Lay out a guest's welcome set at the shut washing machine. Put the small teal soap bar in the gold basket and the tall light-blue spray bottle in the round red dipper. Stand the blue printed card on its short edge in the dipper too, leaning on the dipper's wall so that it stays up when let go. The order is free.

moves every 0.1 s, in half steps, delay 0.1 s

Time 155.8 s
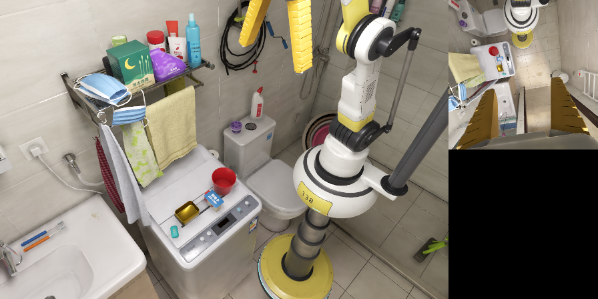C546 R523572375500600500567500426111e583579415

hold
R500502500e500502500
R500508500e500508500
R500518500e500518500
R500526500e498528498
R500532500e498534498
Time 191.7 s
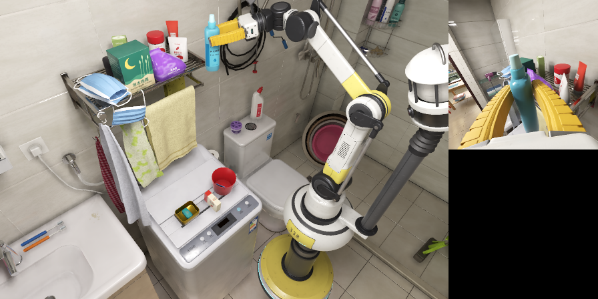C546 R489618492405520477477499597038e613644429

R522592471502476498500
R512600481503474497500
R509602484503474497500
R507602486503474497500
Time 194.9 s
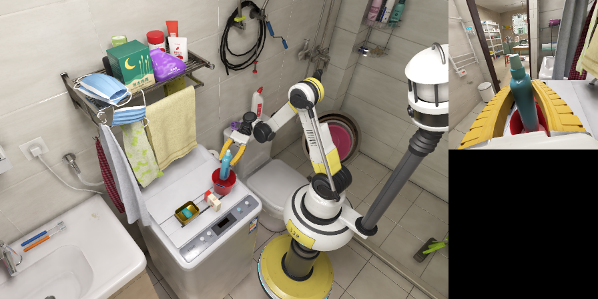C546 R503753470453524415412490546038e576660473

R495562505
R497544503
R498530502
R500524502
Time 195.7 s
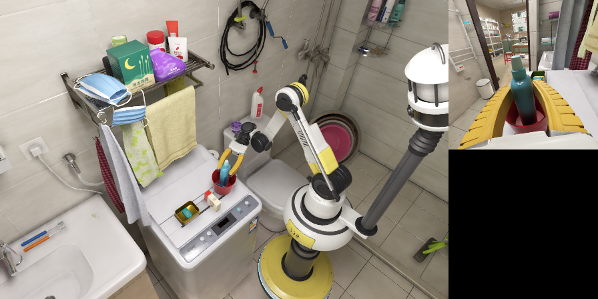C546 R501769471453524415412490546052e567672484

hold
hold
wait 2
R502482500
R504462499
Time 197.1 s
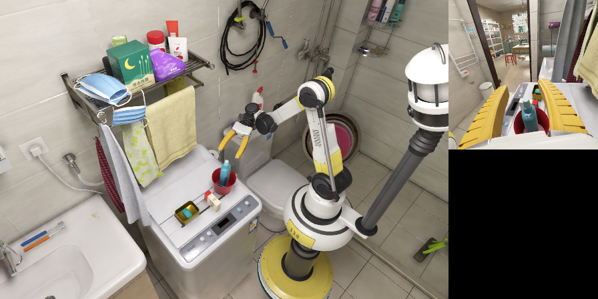C546 R506739473453526415412490546066e584654466

R504480507
hold
R500500500
hold
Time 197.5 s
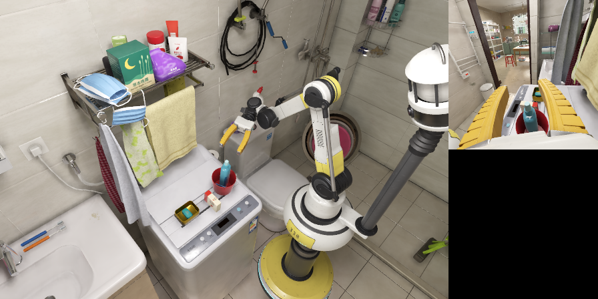C546 R507734475453525415412490546066e587652464

hold
hold
hold
hold
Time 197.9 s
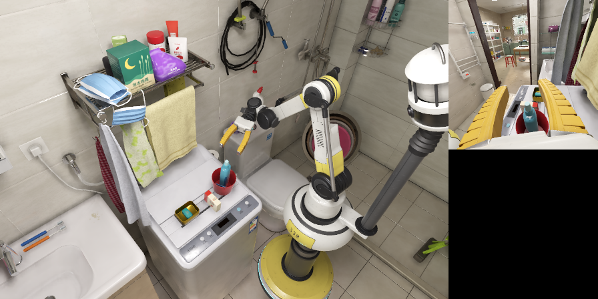C546 R508734475453524415412490546066e587653464

hold
hold
hold
hold
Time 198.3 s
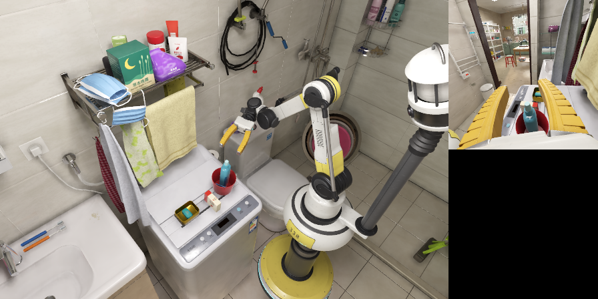C546 R508734475453524415412490546066e587653464

done
